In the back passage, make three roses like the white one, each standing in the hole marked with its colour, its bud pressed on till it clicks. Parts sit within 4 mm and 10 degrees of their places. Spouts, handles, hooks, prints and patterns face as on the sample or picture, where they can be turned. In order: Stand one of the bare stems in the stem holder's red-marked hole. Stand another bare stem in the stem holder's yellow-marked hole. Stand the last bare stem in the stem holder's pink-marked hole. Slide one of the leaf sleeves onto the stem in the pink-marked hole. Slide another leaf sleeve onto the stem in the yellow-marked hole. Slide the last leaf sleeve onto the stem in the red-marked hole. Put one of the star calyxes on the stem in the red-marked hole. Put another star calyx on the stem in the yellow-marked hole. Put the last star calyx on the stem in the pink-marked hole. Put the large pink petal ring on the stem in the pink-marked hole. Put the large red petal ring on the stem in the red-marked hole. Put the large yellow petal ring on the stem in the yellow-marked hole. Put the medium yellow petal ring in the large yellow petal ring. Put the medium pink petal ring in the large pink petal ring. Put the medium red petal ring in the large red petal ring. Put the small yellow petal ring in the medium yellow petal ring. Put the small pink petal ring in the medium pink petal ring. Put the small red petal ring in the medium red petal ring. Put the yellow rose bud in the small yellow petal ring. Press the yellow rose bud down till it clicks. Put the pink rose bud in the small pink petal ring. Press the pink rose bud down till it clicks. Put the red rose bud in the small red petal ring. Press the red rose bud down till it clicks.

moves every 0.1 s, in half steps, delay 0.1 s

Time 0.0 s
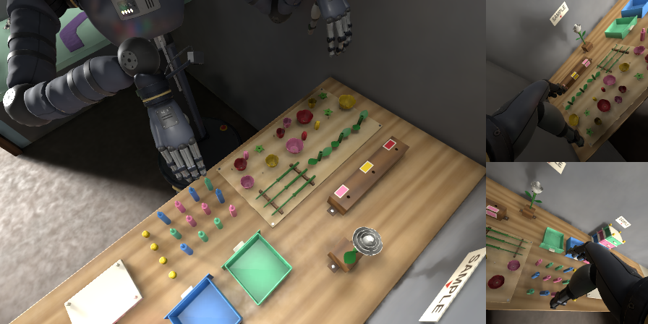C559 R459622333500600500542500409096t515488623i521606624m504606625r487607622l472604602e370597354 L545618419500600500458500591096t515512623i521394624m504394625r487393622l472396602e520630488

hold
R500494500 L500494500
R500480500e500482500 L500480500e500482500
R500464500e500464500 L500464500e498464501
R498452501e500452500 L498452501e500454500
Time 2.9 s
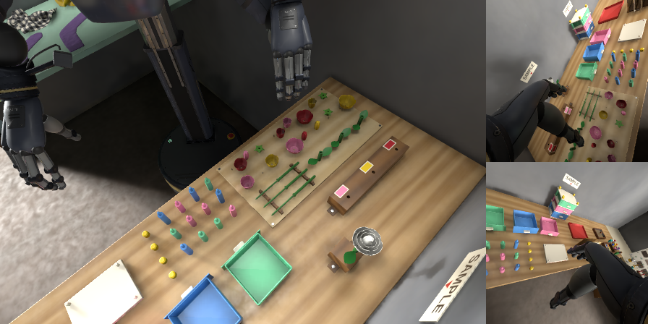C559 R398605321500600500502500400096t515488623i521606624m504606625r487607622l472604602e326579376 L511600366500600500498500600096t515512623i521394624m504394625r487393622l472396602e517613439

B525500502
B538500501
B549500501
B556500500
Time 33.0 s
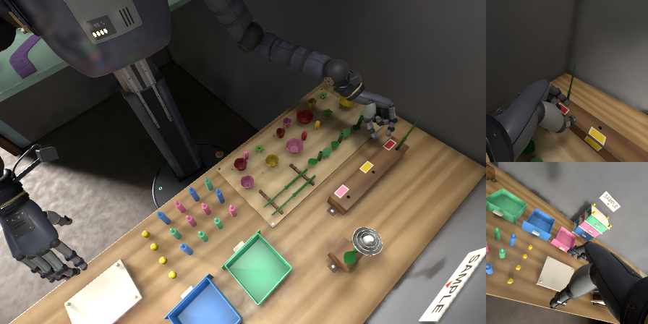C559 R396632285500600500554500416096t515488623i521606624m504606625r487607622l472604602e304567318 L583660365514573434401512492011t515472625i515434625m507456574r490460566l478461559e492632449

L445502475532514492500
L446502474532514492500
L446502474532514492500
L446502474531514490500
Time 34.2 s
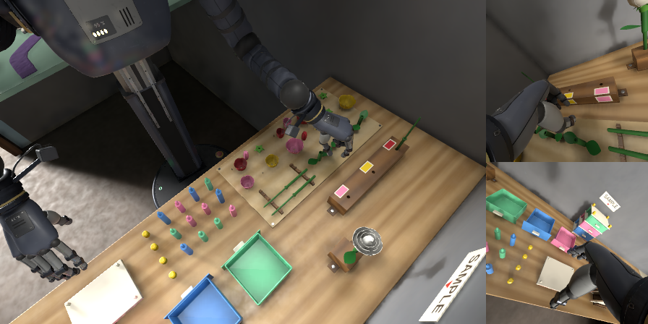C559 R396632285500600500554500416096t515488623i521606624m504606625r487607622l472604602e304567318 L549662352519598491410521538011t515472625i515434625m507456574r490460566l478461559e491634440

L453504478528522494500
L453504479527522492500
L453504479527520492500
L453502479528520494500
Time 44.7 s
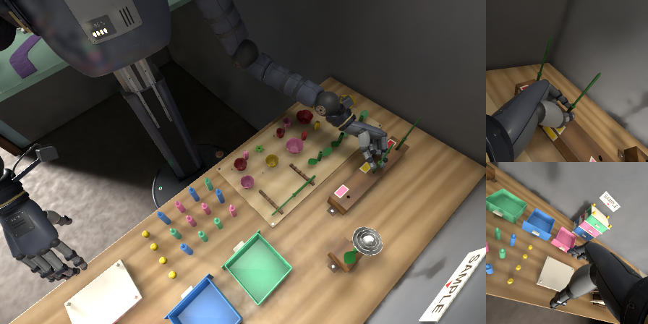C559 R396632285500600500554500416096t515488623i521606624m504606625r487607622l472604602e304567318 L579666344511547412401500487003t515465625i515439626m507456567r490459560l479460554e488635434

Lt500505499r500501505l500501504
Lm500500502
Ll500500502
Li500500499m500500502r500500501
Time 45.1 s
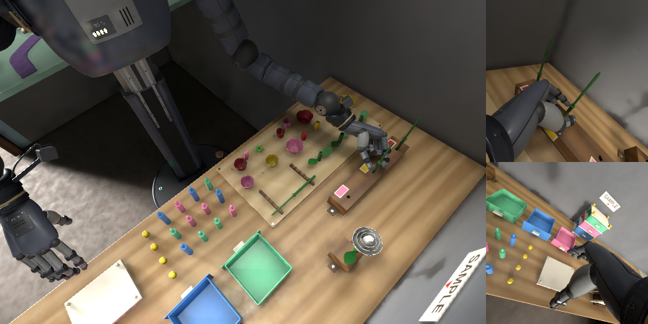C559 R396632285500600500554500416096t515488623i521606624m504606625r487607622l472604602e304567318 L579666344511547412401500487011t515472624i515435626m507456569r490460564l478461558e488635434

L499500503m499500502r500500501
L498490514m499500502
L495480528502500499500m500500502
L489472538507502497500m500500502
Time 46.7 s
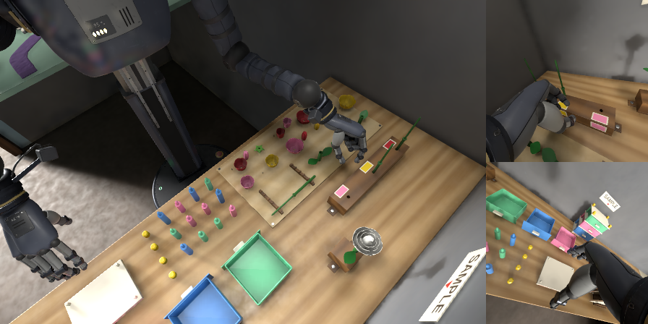C559 R396632285500600500554500416096t515488623i521606624m504606625r487607622l472604602e304567318 L558661345511589456403519514011t515472624i515434625m506457574r490460566l478461559e481637434

L464502483533516490500
L466502483533516490500
L466502483531516490500
L466502483531516490500
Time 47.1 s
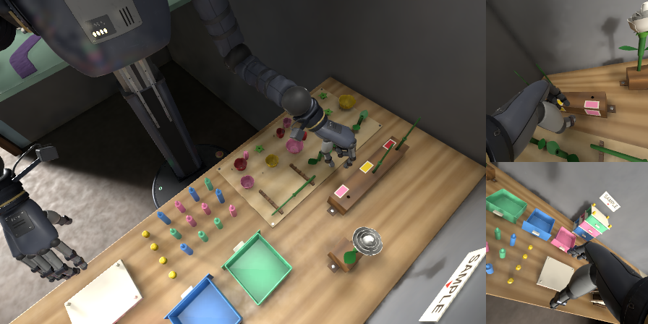C559 R396632285500600500554500416096t515488623i521606624m504606625r487607622l472604602e304567318 L550662343515596478407521530011t515472624i515434625m506457574r490460566l478461559e483636431

L466504483531518490500
L467504484531520490500e517494484
L467504486530520493500e519494485
L467504486530520493500
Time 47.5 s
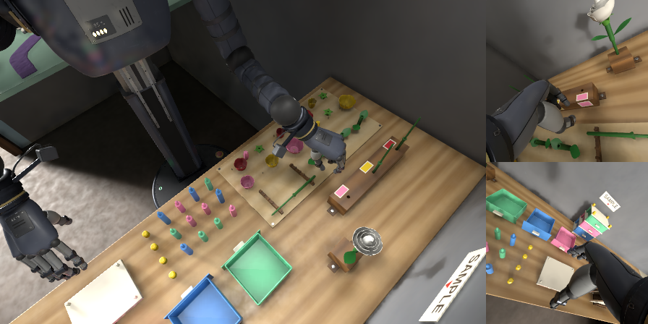C559 R396632285500600500554500416096t515488623i521606624m504606625r487607622l472604602e304567318 L544663340519598495413519545011t515472624i515434625m506457574r490460566l478461559e485635428

L467504484529520491500
L467504484529522491500
L467504484529522491500
L462508484529520491500
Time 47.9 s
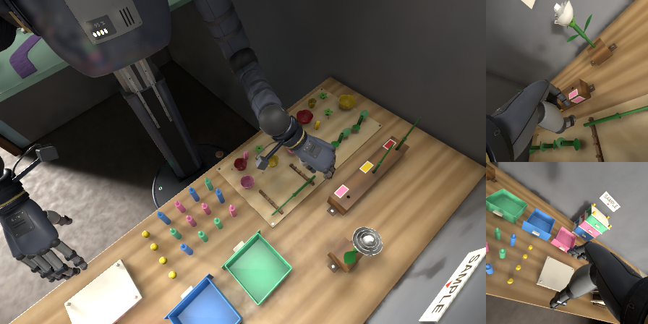C559 R396632285500600500554500416096t515488623i521606624m504606625r487607622l472604602e304567318 L536663337527595516423511563011t515472624i515434625m506457574r490460566l478461559e488634422

L457514482528520494500
L454522481524516494500e506494475
L457526482517512494500e512492479
L468522488510506498500e505494487
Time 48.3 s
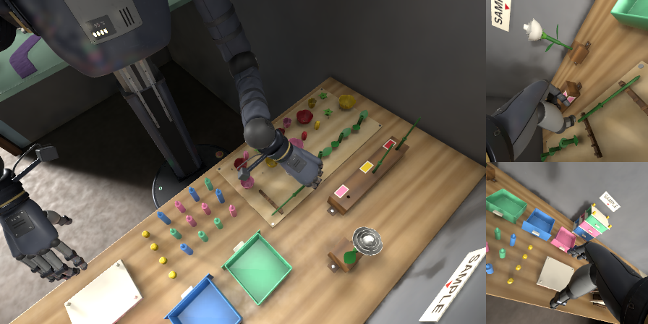C559 R396632285500600500554500416096t515488623i521606624m504606625r487607622l472604602e304567318 L527667334535589530433502574011t515472624i515434625m506457574r490460566l478461559e489633417

L481514493
L490508498
hold
hold
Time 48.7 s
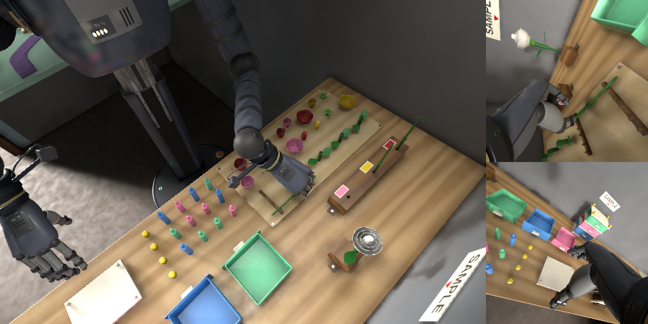C559 R396632285500600500554500416096t515488623i521606624m504606625r487607622l472604602e304567318 L524670332536588532434500575011t515472624i515434625m506457574r490460566l478461559e488633416

hold
hold
L500512500t500499500i500501500
L499526498t501495499i501505499m500500498r500500498l501500498
L499538498t500499500i500501500m499500500r499500500l501500500
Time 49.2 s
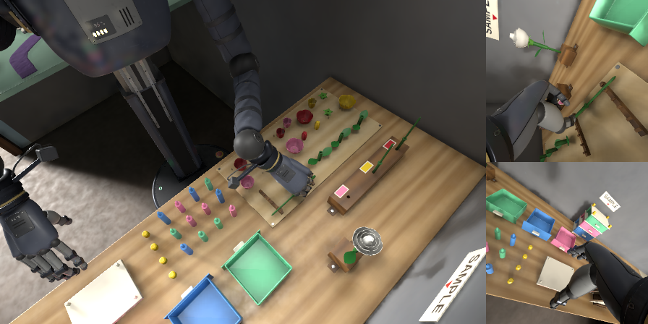C559 R396632285500600500554500416096t515488623i521606624m504606625r487607622l472604602e304567318 L524672332536588532434500575009t515470624i515435625m506457574r490460565l478461559e488633416

L499540498t501495499i501504499m500500499r500500499l500500499e507498501
L497536499500502500500t500501500i500499500m500500501r500500501l500500501e516496501
L500526500t500497499i500503499m500500499r500500499l500500499e513496501
L501514502m500500497r500500497l500500497e507498501
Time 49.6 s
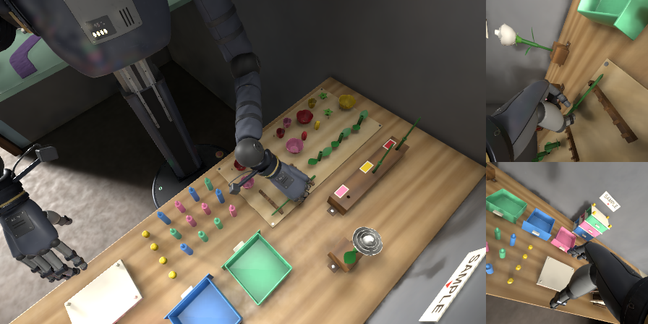C559 R396632285500600500554500416096t515488623i521606624m504606625r487607622l472604602e304567318 L523680332536588531434500575006t515468623i516437624m506457573r490460565l479461559e490632416

Ll501500497
Li500501500m500500497r500500497
Lt500499500m500500497r500499498l500499498
Lt500502502i500497502m500500504r500500504l500500504
Lt500500502i500500502
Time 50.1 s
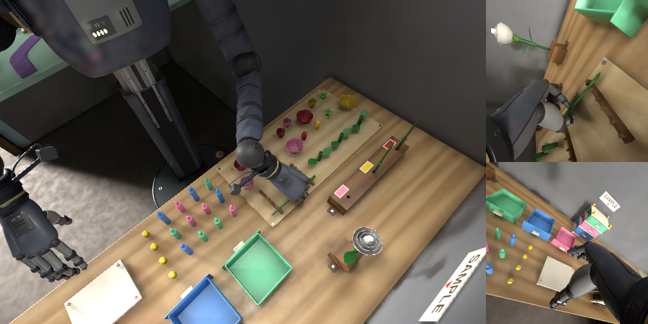C559 R396632285500600500554500416096t515488623i521606624m504606625r487607622l472604602e304567318 L523680332536588531434500575003t515466623i516440624m506456569r490460561l479460555e490632416

L500500500t500499501i500501501
Lt500495500i500505500
Lt500494500i501506500
Li500505500
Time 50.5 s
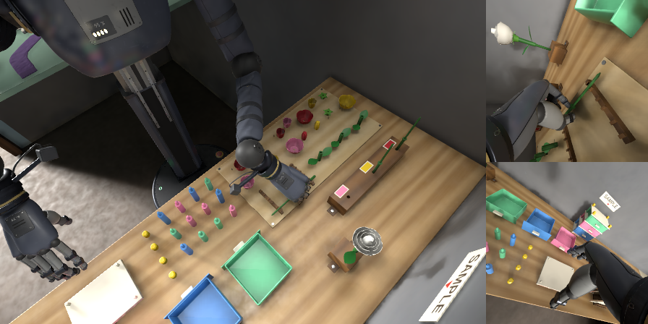C559 R396632285500600500554500416096t515488623i521606624m504606625r487607622l472604602e304567318 L523680332536588531434500575001t515464624i516441626m506457574r490460566l479461560e490632416

Lt500495500i501506500
Lt500496498i500505498l500500499
Lt500494497i501507497m500500497r500500497l500500497
Li501506497
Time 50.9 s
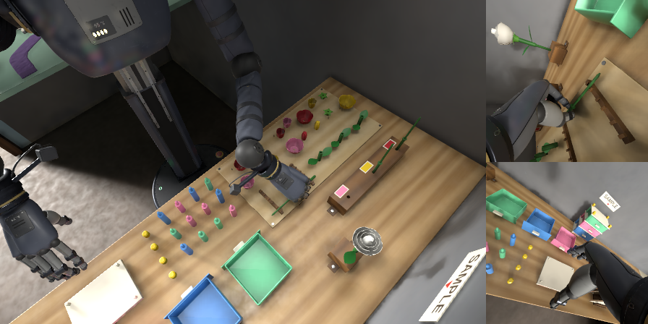C559 R396632285500600500554500416096t515488623i521606624m504606625r487607622l472604602e304567318 L523680332536588531434500575000t515463625i516444626m506457574r490460566l479461559e490632416

L500498500t501494498i501505498m500500497r500500497
L500484500m500500497r500500497l501500498
L502466499498498501500
L507448501491494504500m500500497r500499498l500499498
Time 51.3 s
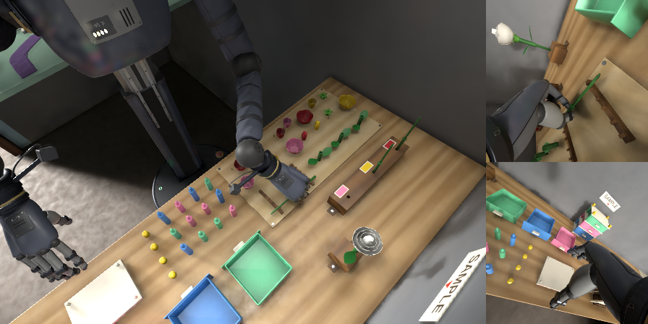C559 R396632285500600500554500416096t515488623i521606624m504606625r487607622l472604602e304567318 L523678332536588531434500575000t515462624i516444625m506456570r490460562l479461556e490632416

L513440501482492508500
L520444500475488512500m500500497r500499498l500499498
L522452501471486513500
L524460500469486514500
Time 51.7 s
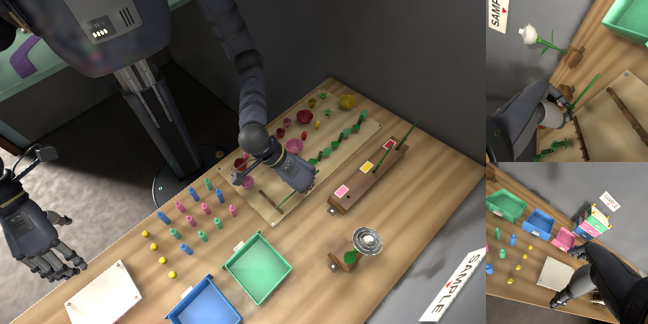C559 R396632285500600500554500416096t515488623i521606624m504606625r487607622l472604602e304567318 L526666331528594520429507570000t515462624i516444625m507456567r491459560l479459554e492632420

L526464499469486514500
L526470499471486513500
L526474499471486513500
L526476499469486514500e503500521
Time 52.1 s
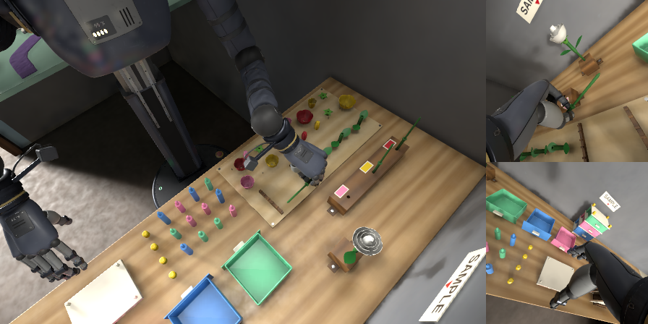C559 R396632285500600500554500416096t515488623i521606624m504606625r487607622l472604602e304567318 L531659331517599500421514560000t515462624i516444625m507456566r491459559l479459553e492633424

L526478499469486514500
L529480500469486514500
L528482498469486514500
L526484499469484514500
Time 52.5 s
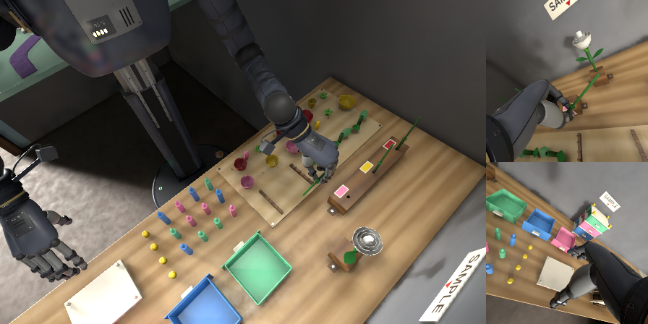C559 R396632285500600500554500416096t515488623i521606624m504606625r487607622l472604602e304567318 L537655330508597478414518547000t515462624i516444625m507456566r491459559l479459553e492633428

L526486499468484512500
L526488499470486511500
L528490498471486513500
L528492498469486514500
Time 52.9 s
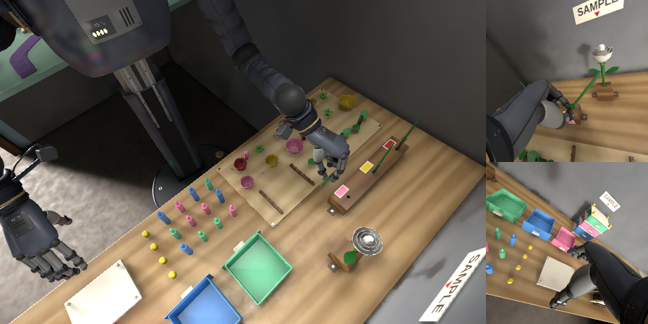C559 R396632285500600500554500416096t515488623i521606624m504606625r487607622l472604602e304567318 L542652329503591460408519535000t515462624i516444625m507456566r491459559l479459553e489634430

L526496499469486514500
L526496499469486514500
L528498498469486514500
L528502498469486514500
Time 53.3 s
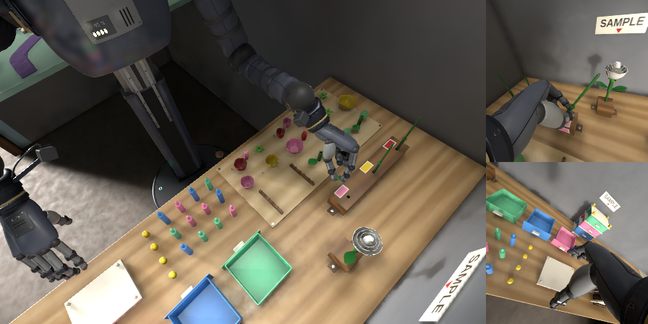C559 R396632285500600500554500416096t515488623i521606624m504606625r487607622l472604602e304567318 L548650327499578437403514519000t515462624i516444625m507456566r491459559l479459553e485636431

L525504497470484511500e484506499
L525508497470484511500e492502501
L525510497469486514500e497500503
L523510498471488513500e496502500
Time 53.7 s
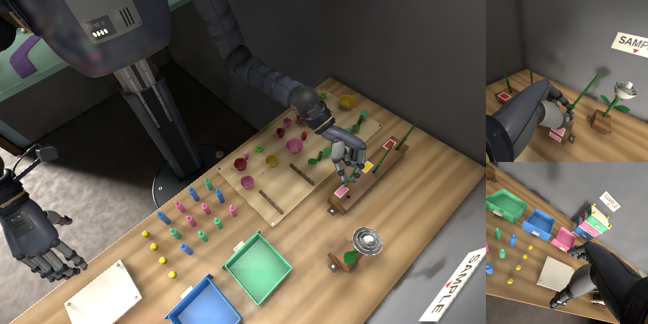C559 R396631285500600500554500416096t515488623i521606624m504606625r487607622l472604602e304567318 L554650326500562421400508506000t515462624i516444625m507456566r491459559l479459553e483636431

L519512498476488511500e497502497
L513510499484492507500e499500498
L508506499491496504500e503498501
L504502500495498502500e503500501
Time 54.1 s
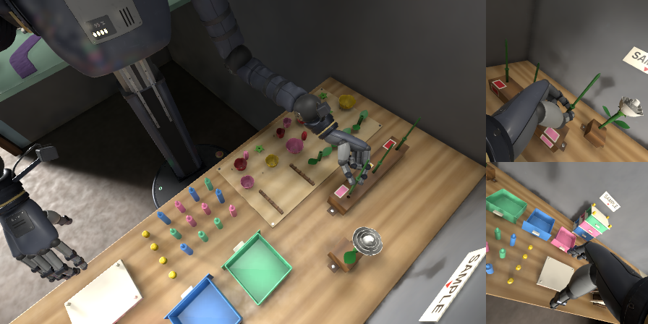C559 R396631285500600500554500416096t515488623i521606624m504606625r487607622l472604602e304567318 L558652326502549413400501498000t515462624i516444625m507456566r491459559l479459553e483636431

Le502500499
hold
hold
hold
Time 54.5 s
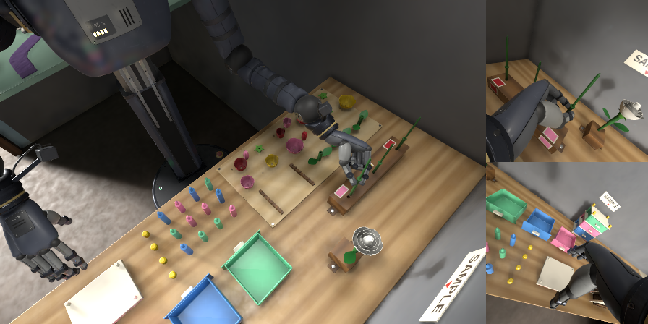C559 R396632285500600500554500416096t515488623i521606624m504606625r487607622l472604602e304567318 L558652325502547412400500498000t515462624i516444625m507456566r491459559l479459553e483636431

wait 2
L499502498503500501500
L499504498
L499506498503500503500
L497508499
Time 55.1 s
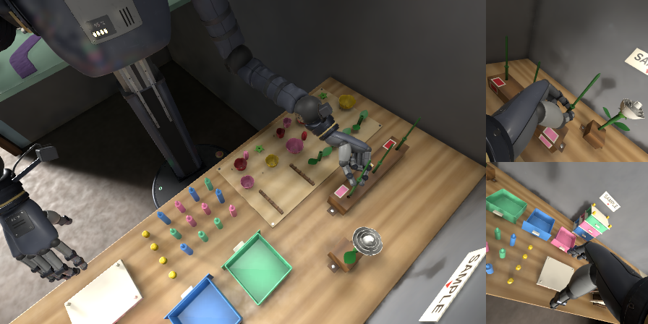C559 R396632285500600500554500416096t515488623i521606624m504606625r487607622l472604602e304567318 L558653325502549413400499497000t515462624i516444625m507456566r491459559l479459553e483636430

L498508501501500502500
L500510500
L500510500
L500508500
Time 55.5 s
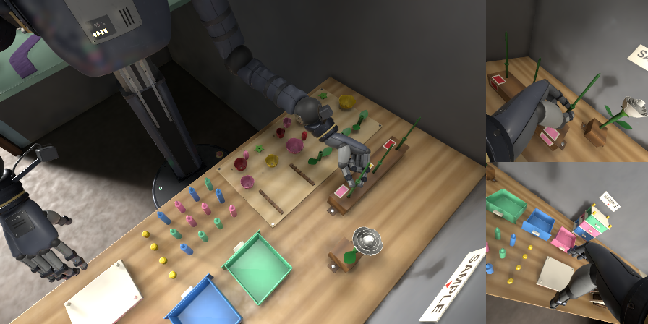C559 R396632285500600500554500416096t515488623i521606624m504606625r487607622l472604602e304567318 L558655325501549413400498497000t515462624i516444625m507456566r491459559l479459553e483636430

L500506500
L500506500
L500514500
L501524502
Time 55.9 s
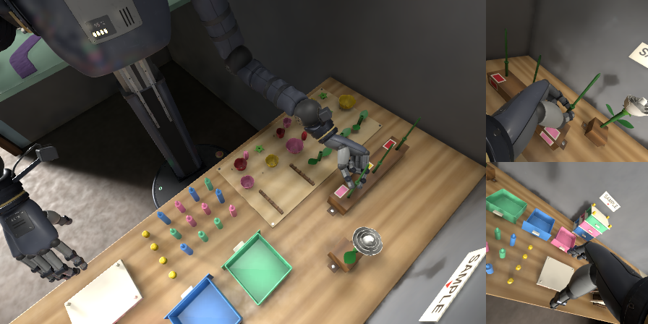C559 R396632285500600500554500416096t515488623i521606624m504606625r487607622l472604602e304567318 L558656325501549413400498498000t515462624i516444625m507456566r491459559l479459553e483636430

L501534502
L500536500
L500530500
L500522500
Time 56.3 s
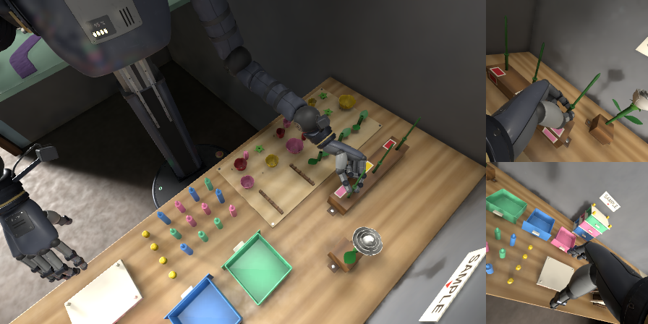C559 R396632285500600500554500416096t515488623i521606624m504606625r487607622l472604602e304567318 L558664325501549413400498498000t515462624i516444625m507456566r491459559l479459553e482636429

hold
hold
hold
Lt501496499i500504499r500499500
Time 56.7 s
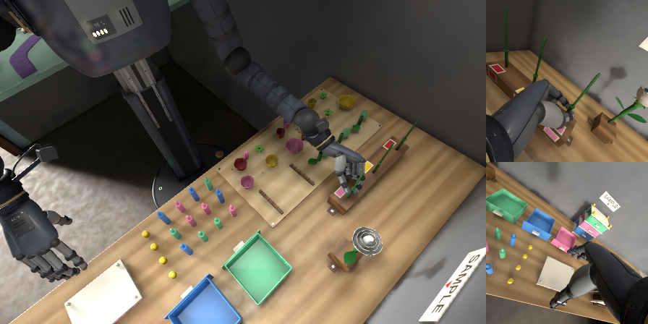C559 R396632285500600500554500416096t515488623i521606624m504606625r487607622l472604602e304567318 L558666325501549413400498497000t515462624i516444625m507456566r491459559l479459553e482637428

Lt500499500i500501500
Lt500501500i500499500r500501500
Lt500502500i500498500r500501500
Lt500503500i500497500
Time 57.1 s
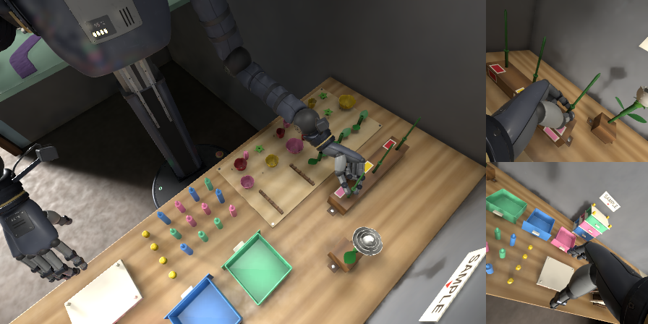C559 R396632285500600500554500416096t515488623i521606624m504606625r487607622l472604602e304567318 L558665325501549413400498497000t515464624i516443626m507456566r491459559l479459553e482637428

Lt500504500i499496500
Lt500507500i499493500m500501503r500500502l500501502
Lm500502504r500500504l500501504
Lm500502504l500501504
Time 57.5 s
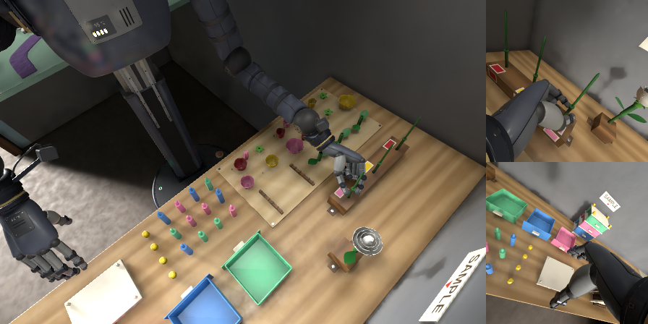C559 R396632285500600500554500416096t515488623i521606624m504606625r487607622l472604602e304567318 L558665325501549413400498497007t515469624i515437626m507457568r491460560l479460554e482637428

Lm500501503r499500503l500501504
L499500503m500500502r499500502l500500502
L499492512m500499502r500500502l500500502
L501482526r500500502
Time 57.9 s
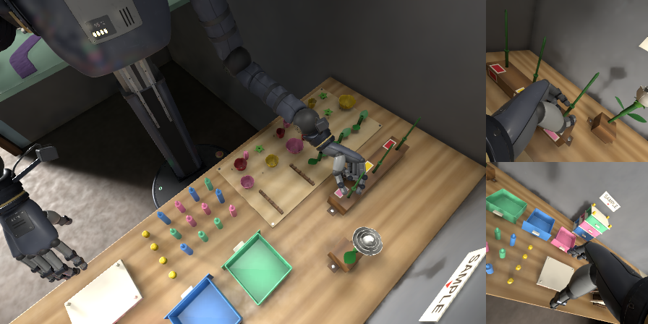C559 R396632285500600500554500416096t515488623i521606624m504606625r487607622l472604602e304567318 L557665326501549413400498497010t515471624i515435626m507458572r490460564l478461559e482637430

L500470544504502498500m500499502
L496466554509508496500e524490573
L491474548514514492500e539482577
L488488536519520489500m499499501e548476566
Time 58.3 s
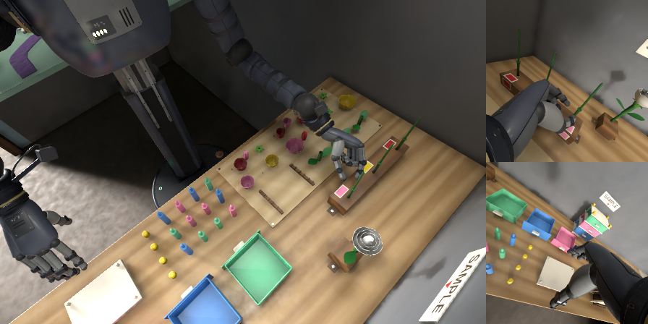C559 R396631285500600500554500416096t515488623i521606624m504606625r487607622l472604602e304567318 L556659336499554416400502503011t515472624i515434626m507457573r490460566l478461560e486635443

L485496529521522488500e548472557
L486496526521522488500e550468552
L486496526523522487500e548466548
L484496527523522487500
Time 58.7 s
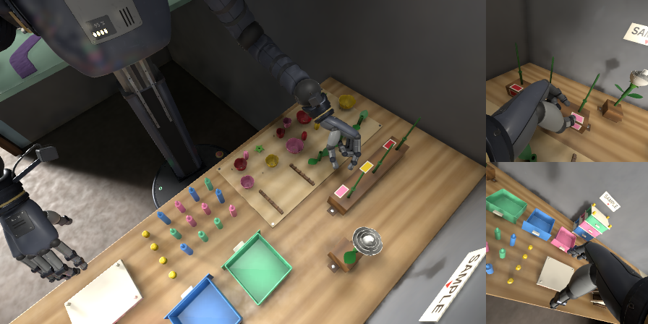C559 R396632285500600500554500416096t515488623i521606624m504606625r487607622l472604602e304567318 L553659342492568427402509519011t515472624i515434626m506457574r490460566l478461560e496629454

L484498527523522487500
L484500527523522487500
L485498524521522488500
L487496524520522491500
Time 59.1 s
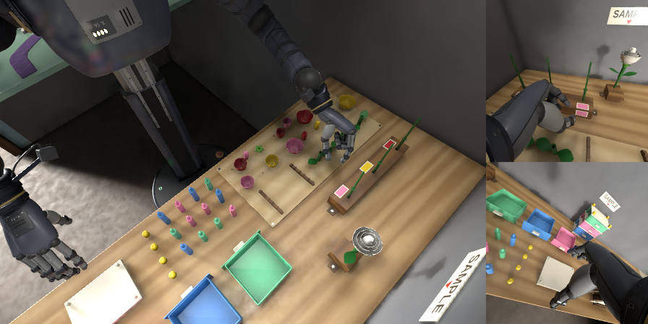C559 R396632285500600500554500416096t515488623i521606624m504606625r487607622l472604602e304567318 L549659349488580441408513537011t515472624i515434626m506457574r490460566l478461560e504621462

L489498518516516493500
L492500512511510495500
L496500506505506498500
hold
